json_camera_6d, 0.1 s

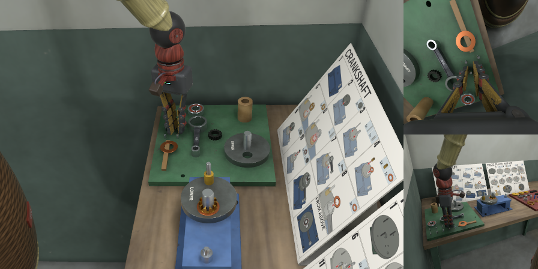R -67 -24 1131, 4 77 63, -93 -21 31, 13. Camera 743, -4 -77 -64
{"arm": {"position": [-0.067, -0.024, 1.131], "rotation": [-0.370, 0.599, -0.710, -0.928, -0.208, 0.308], "gripper": 0.013}}

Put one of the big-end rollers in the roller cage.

{"arm": {"position": [-0.067, -0.024, 1.130], "rotation": [-0.370, 0.601, -0.709, -0.928, -0.208, 0.308], "gripper": 0.000}}
